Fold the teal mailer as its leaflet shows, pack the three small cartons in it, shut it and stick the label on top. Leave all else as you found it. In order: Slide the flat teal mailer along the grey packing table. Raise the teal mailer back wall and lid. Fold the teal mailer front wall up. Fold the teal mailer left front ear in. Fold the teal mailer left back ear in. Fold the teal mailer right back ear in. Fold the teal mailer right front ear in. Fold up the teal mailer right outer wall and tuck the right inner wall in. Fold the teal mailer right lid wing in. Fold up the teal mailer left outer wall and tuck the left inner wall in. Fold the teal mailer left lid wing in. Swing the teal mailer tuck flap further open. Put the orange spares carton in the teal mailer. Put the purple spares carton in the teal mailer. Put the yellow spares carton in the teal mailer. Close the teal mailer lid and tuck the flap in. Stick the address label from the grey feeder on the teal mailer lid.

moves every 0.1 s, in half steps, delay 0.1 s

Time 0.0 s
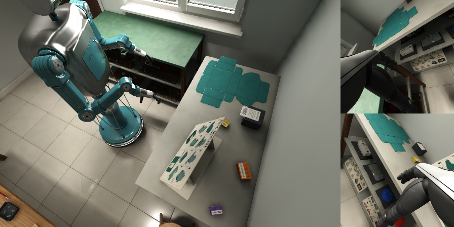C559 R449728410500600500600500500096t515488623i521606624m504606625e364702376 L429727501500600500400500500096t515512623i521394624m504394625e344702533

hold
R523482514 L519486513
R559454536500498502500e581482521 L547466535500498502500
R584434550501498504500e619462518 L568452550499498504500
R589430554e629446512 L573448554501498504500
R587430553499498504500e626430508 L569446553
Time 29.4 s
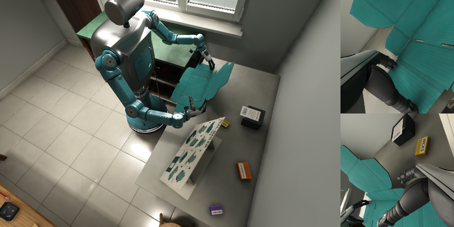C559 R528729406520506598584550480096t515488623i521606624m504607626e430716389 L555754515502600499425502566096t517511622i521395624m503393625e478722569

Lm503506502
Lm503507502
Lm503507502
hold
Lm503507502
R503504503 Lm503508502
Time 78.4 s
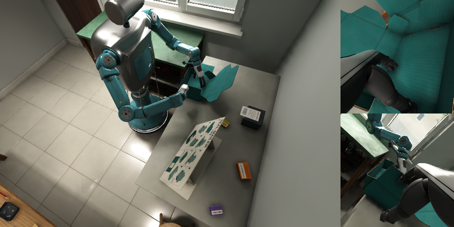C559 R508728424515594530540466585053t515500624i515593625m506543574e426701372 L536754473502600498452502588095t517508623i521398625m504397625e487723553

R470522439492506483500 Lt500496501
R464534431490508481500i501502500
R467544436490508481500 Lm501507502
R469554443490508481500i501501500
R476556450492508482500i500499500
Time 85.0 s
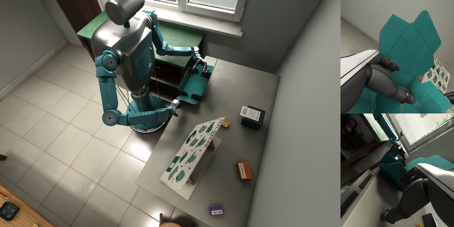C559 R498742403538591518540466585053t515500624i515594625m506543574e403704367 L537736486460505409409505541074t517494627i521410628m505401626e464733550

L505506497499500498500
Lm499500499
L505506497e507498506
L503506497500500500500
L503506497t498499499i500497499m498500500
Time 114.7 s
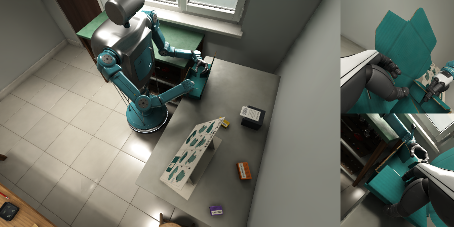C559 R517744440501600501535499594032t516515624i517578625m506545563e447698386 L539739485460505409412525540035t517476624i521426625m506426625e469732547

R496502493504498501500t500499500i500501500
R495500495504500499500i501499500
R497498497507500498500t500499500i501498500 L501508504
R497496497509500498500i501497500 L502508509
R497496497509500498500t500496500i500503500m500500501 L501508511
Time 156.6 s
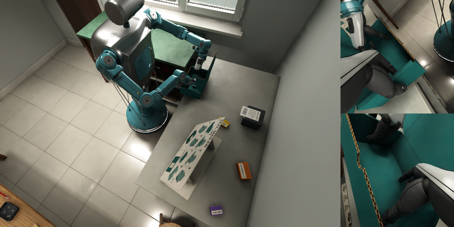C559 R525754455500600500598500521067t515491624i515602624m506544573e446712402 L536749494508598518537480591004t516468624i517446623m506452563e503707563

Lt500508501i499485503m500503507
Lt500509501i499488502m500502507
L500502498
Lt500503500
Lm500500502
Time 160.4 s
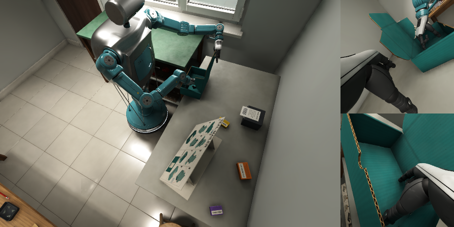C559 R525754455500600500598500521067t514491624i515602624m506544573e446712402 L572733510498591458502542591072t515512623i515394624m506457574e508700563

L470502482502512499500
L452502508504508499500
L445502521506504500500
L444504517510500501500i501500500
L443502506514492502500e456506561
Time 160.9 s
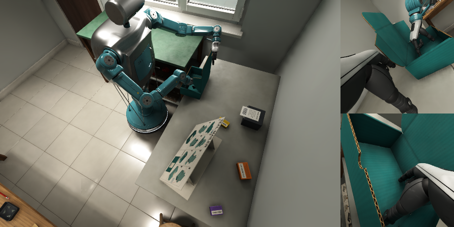C559 R525754455500600500598500521067t514491624i515602624m506544573e446712402 L563733508496592461509539592072t515513623i514394624m506457574e504703567

L444498494516484500500
L448492478515478500500i502499500
L456484462512470501500
L470480449508464502500i503497499
L484480442506460501500i503495499
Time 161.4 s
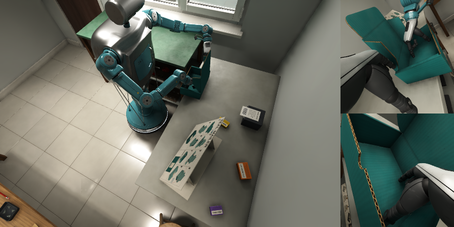C559 R525754455500600500598499521067t514491624i515602624m506544573e446712402 L550731505502597474492526596071t515513623i514398625m506457574e493704581

L495486439504458501500i503493498
L502492435502456500500i502492497
L512504435500458500500i502492497
L519512443498464500500i501491497
L515512465498478500500
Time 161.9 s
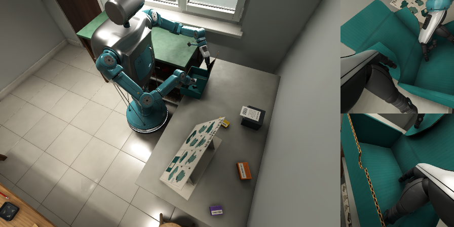C559 R525754455500600500598500520067t514491624i514602624m506544573e446712402 L548729490509598481456522587071t515513623i517398624m506457574e494707576

Li499493497
Li499495497
hold
L507502498i498497499
Li498500500
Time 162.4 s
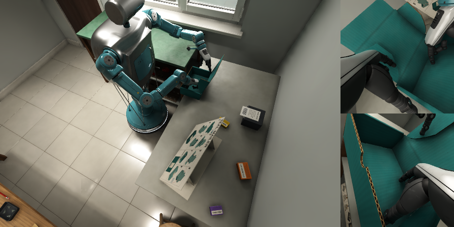C559 R525754455500600500598500520067t515491624i514603624m506544573e446712402 L549730486511597480448523582072t515513623i517395623m506457574e494710572

Li498502501
Li498503501
L506504500502498500500i498504501
Li498504501
Li498503500
Li498502500
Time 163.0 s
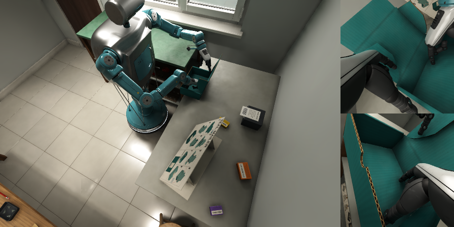C559 R525754455500600500598500520067t515491624i514603624m506544573e446712402 L549730486512597480448523582069t515513623i516401625m506457574e494710572

L506504500i499501500
Li499501501
Li500501501
Li500499500
hold
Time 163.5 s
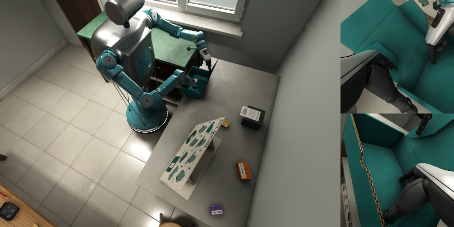C559 R525754455500600500598500520067t515491624i514603624m506544573e446712402 L550730486512597481448523582066t515512623i515407627m506457574e494710572

Li500496499
L502502499
L495498513500506500500i500495499
L480494538500516500500
L463490548506518493500i500495499
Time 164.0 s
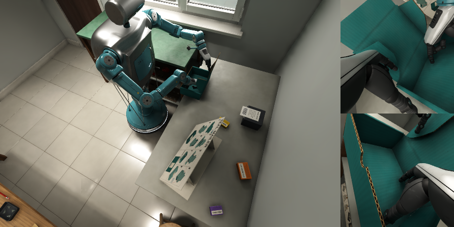C559 R525754455500600500598500520067t515491624i514603624m506544573e446712402 L548730488511597481450522584067t515512623i516405626m506457574e493710573

L449494539517510482500
L439500521526500470500e469498531
L435504512530494462500e468516512
L452484496515490475500t500490502i500507501
L487448472487486503500t500484501i500512500
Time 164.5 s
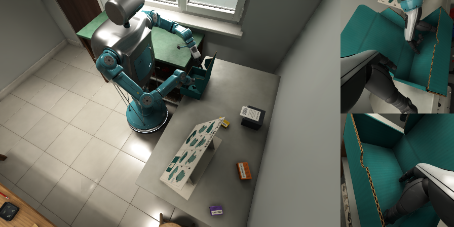C559 R525754455500600500598500520067t515491624i514603624m506544573e446712402 L534729496533594498458517589068t515512623i515401625m506457574e486707584

L510428453469482523500t500485501
L518422447463482530500t500489500i500509499
L517420451464484520500t500495500i500503500
L519416457470488503500t500495500i500503500
L522416462476488490500t500496500
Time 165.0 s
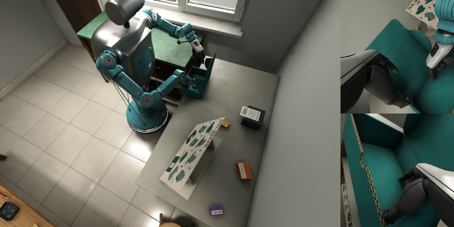C559 R525754455500600500598500520067t515491624i514603624m506544573e446712402 L536709484520595476442532575043t515494625i516416626m506457574e493711572

L523416465479488484500t500496500
L517434473485490486500t500495500i500506500m500500499
L510468486t500499500i499500500m500499500
Lt500496500i500504500m500500499
L502502500498500500500t500501500i500497500m500500501
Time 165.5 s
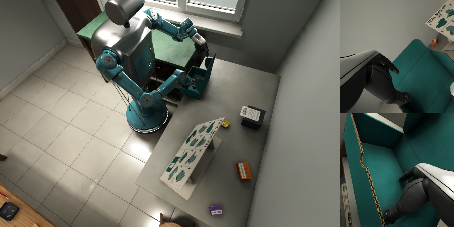C559 R525754455500600500598500520067t515491624i514603624m506544573e446712402 L540693477531589466440546565036t515489625i515419626m506456574e500711561

Li500498500
hold
L507490489499498498500
L513470472494496492500
L520458462490494491500
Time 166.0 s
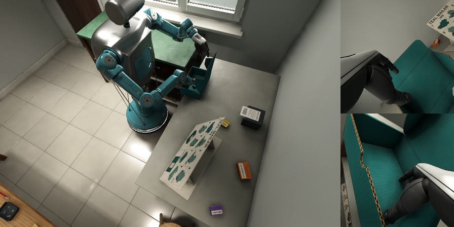C559 R525754455500600500598500520067t515491624i514603624m506544573e446712402 L541691476533587464440549564037t515489625i515417626m506456575e500711561

L525460459490494491500
L535472461492496492500
L550488467492498492500
L547510477
L523534489499500498500
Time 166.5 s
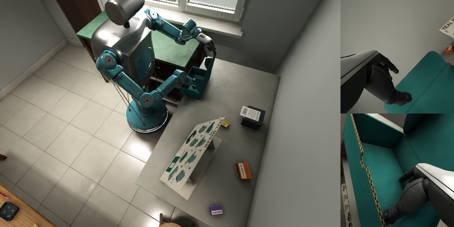C559 R525754455500600500598500520067t515491624i514603624m506544573e446712402 L550683466541582459442558557038t515489625i515417626m506456575e505709550

L505546497
L500550502
L500540500498500500500t500499500i500501500m500500499
L500518498497500497500t500492500i500507500m500500498
L502502499497500497500t500498500i500502500m500500499
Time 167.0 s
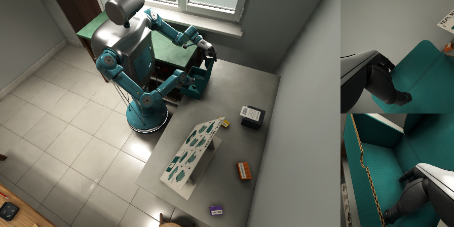C559 R525754455500600500598500520067t515491624i514603624m506544573e446712402 L551693465541581458443559557037t515489625i515418626m506456574e500714552

L503498497497500497500i500501500
L503500497495500495500t501491499i501509499m500500499
L503498497495500495500t500499500i500503500m500500501
L505498497497500497500t500496500i500505500
L503498497497500497500t500498500i500503500
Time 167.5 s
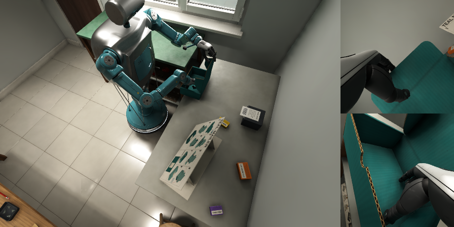C559 R525754455500600500598500520067t515491624i514603624m506544573e446712402 L552692464545577455445564554026t516482624i516426625m506456574e498716553

L503498497495500497500t500488498i501512498m500500498
L503498497495500495500t500499500i500502500m500500501
L505498497497500495500t499497500i499503500m500500501
L503498497497500497500t500499501i499501501m500500501
L503498497495500497500i500504500
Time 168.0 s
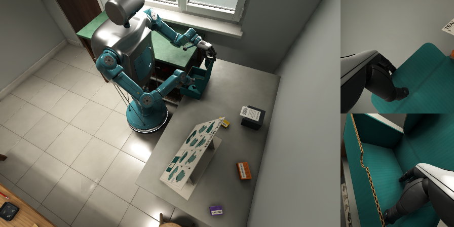C559 R525754455500600500598500520067t515491624i514603624m506544573e446712402 L552691464548574452448567552018t515477624i515431625m506457574e496717553

L503500497495500497500t500496500i500504500
L502500499497500497500t500495500i500504500
Lt500494499i500506499m500500499
Lt501485496i502514496m500500497
Lt500499500i500501500m500500501
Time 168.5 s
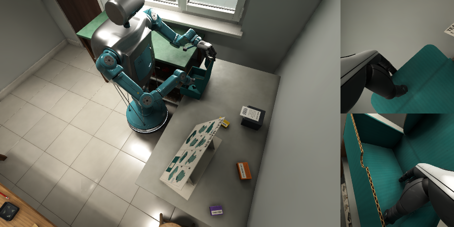C559 R525754455500600500598500520067t515491624i514603624m506544573e446712402 L552691463549571450449570550008t515470624i515438625m506457574e495718553

Lt500496499i501503499m500500499
Lt500492498i501507498m500500497
L504500499499500498500t501482494i503517494m500500497
L505500497497500495500t502474489i504524489m500500497
L500502498488500489500i503520490m500500497
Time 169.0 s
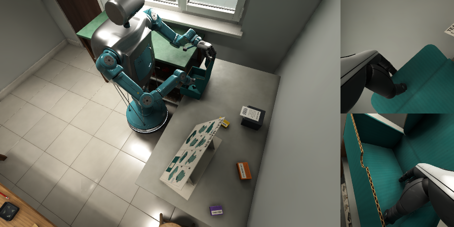C559 R525754455500600500598500520067t515491624i514603624m506544573e446712402 L553691463550571450450571550001t516466623i517445623m506457570e495718553

L493504502480500480500t502474489i503517492m500500497
L487504503475502475500i501516493m500500497
L487504503474502473500t502476490m500500497
L493504504474500473500t503480492i503513495m500500497
L496504501474500473500t502483494i500511496m500500497
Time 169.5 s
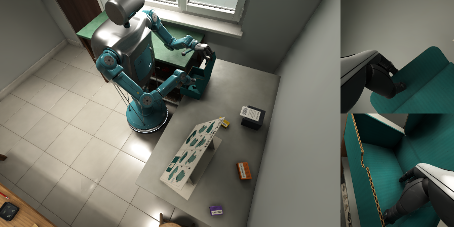C559 R525754455500600500598500520067t515491624i513603624m506544573e446712402 L551691464561551439463586536000t516465623i519446623m507456566e483725555

L497504497474502473500t501485495i498509497m500499498
L499504498474502473500t502488496i499508497
L498508500480500480500t502494499i501504499
L498512501t502499500i502502500m500501501
L498516501495500495500t502500499i502501499
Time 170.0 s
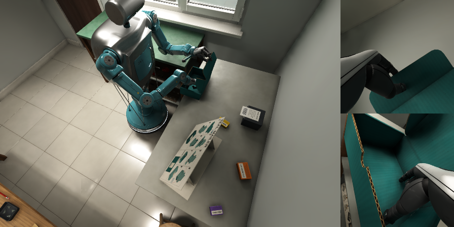C559 R525754455500600500598500520067t515491624i513603624m506544573e446712402 L550692464568527432480596519002t515467623i518443624m507456563e470732551

L498522501t501499500i501503499
L498526500t501501500i501504498
L500528500t500504500i501502498
L502530500500500500500t500511500i501494499m500500502
L502530500t499505501i499496500m500502505
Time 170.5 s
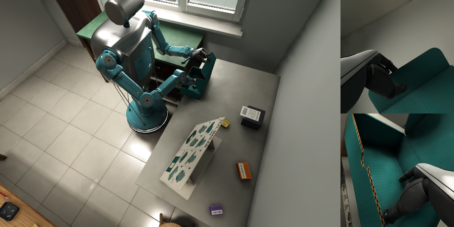C559 R525754455500600500598500520067t515492624i513603624m506544573e446712402 L548695465569524431483597517006t516468623i519438624m506456565e466733551

L502532500505500505500t499508501i497491501m500500508
L502532499511500513500i497493501m500500508
L502534499514500516500t500510500i497488499m500498507
L504534501516500517500i497492499m499499505
L511540499523502524500i497496499
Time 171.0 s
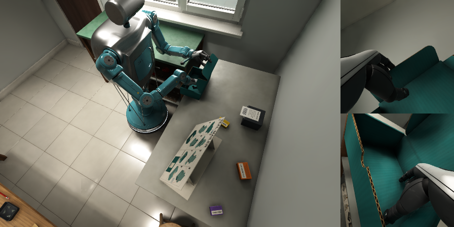C559 R525754455500600500598500520067t515492624i513603624m506544573e446712402 L547702465567534434476594524029t515480624i515418625m506456576e465732553

L516548496529500530500i498502500m500500502
L520552493527500530500i499507500
L523552491523500524500i500513501
L520540495514500516500i501514501m500501497
Li502515500m500501496
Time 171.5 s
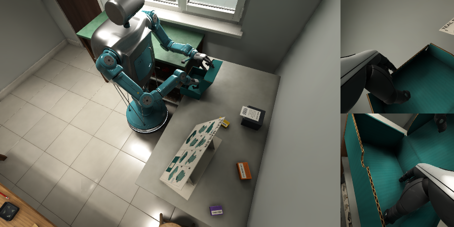C559 R525754455500600500598500520067t515492624i513603624m506544573e446712402 L551712464557559442459581541037t515484624i513410624m506455579e474728558

Li503519500
L504518501i503522500
L483498508i503524499m500500499
L458474520503500503500i503526499
L450450524505500505500i502524498
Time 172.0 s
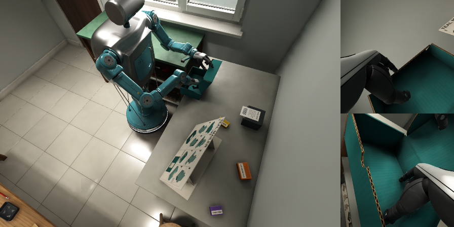C559 R525754455500600500598500520067t515492624i513603624m506544573e446712402 L548710466556560443458580542032t515484624i515418625m506456575e475728559

L459434523506502508500i501516498
L470442527516516510500i500507499
L476466537527536515500i500501500
L480482545532546519500i500496501
L482486545534548519500i499494501
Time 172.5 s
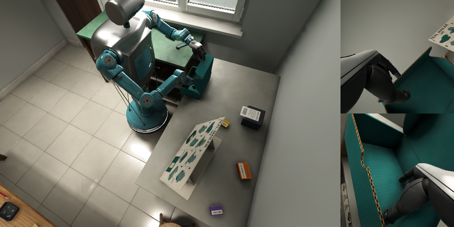C559 R525754455500600500598500520067t515491624i513603624m506544573e446712402 L538697474541572444460569560023t515484624i516435624m506456574e485716573

L483486543534548519500i499493501e551352575
L485484544532546521500i499493501e533390539
L488486532521536516500i500493501e519440513
L495492513509518506500i500495500
Li500497500
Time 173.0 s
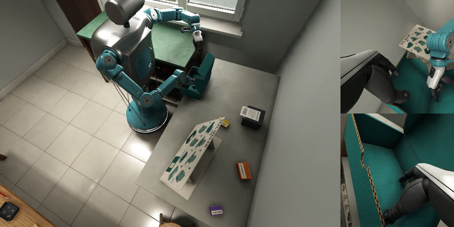C559 R525754455500600500598500520067t515491624i513603624m506544573e446712402 L532694485511589456479546587029t515484624i515424625m506456574e498685590

L502500499
L502500499500500502500
hold
R495522495500500500500 L504498507502498500500t500503500i500496500
R504504491500504500500 L513488536503492503500t500509500i500491500
R517488490501504496500 L524474566503484503500t500514500i500486500
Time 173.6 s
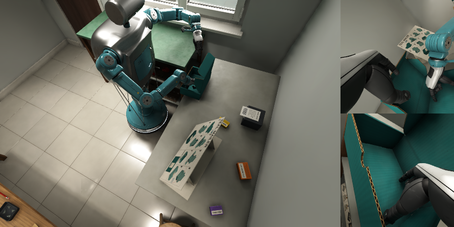C559 R525754455500600500598500520067t515491624i514603624m506544573e446712402 L532694485510589456479545587031t515485624i515422625m506456574e498684590

R530478504503496480500t499499500i500500501 L529468580505482503500t500517500i500484500
R538474520506488469500t500497499i500503499m500500501 L530468578505482505500t500515500i500484499
R544486515506492477500t500496499i500504499 L537474572505480505500t500515499i500486498
R550496505 L547480566507480504500
R554500497500500498500 L560486563507478504500
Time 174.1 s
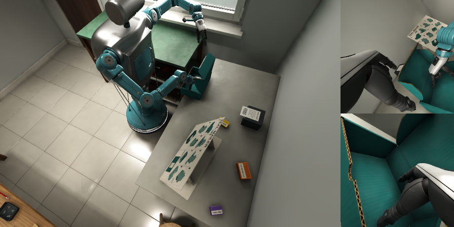C559 R533750456514599504596485523068t515489624i515602625m506544574e446712403 L540686504513591462464540584065t515507624i515398625m506456574e487658603

R552500497 L568488559505478503500
R552500497 L570492557505478505500
R550500498e535470523 L571492555507478506500e525576492
R552502499e538462522 L572492556507478504500e534602482
R548502500e536460522 L573492554507478504500
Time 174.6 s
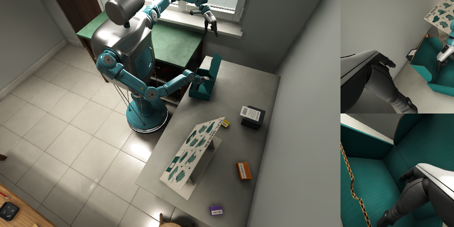C559 R547750456515599504596485523072t515488623i515605624m506544574e455705410 L558683520516594470446534577072t515512623i515394624m506456574e487658603

R527500499 L571494555507478504500
R502492499 L569490555507478504500
R476468498e495490462 L571490555507478504500
R457442499e490486442 L573490554507478504500
R460418496e493478447 L571492553507476504500
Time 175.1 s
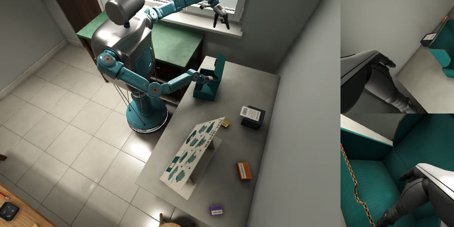C559 R552747456515599504596484523072t515488623i515606624m506544574e460699409 L577680536517596478431527567072t515512623i515394624m506456574e497672595

R465410491 L571490553507476504500
R445424480500502502500 L572490556507478504500
R420446465499506504500 L572490556509478504500
R410460450499508504500 L573490554510478502500
R414464439501510504500 L566490550508480502500
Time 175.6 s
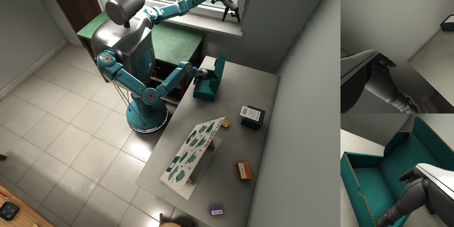C559 R537727451515599503597485521072t515488623i515606624m506544574e455696394 L596678551515598487417520552072t515512623i515394624m506456574e509670583

R424472425501510504500 L540494531
R432476412499510504500 L514496510502494499500
R435478407499510506500
R437480406499510506500
R442484403499508504500
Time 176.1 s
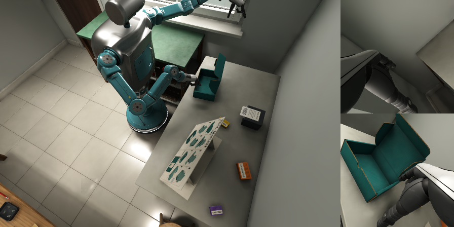C559 R517719431513599502598487512072t515488623i515606624m506544574e439695376 L605677558515599491412517545072t515512623i515394624m506456574e514666576

R450490398499508504500
R455494395501508504500 L500500500
R456494396501506502500
R456494396500506502500
R456494396500506502500
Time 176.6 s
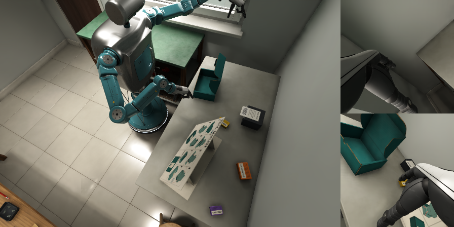C559 R504716404510599501599490505072t515488623i515606624m506544574e416689362 L605677558515599492412517544072t515512623i515394624m506456574e514666576

R456496396500506502500
R460494405500506502500
R476496442500504502500
hold
hold
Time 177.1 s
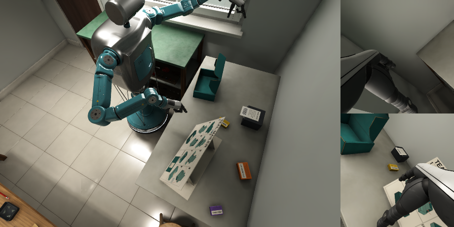C559 R493715380509600501600491500072t515488623i515606624m506544574e397680356 L605677558515598492412517544072t515512623i515394624m506456574e514666576

hold
R500500500
hold
L498498500
R498500500
hold
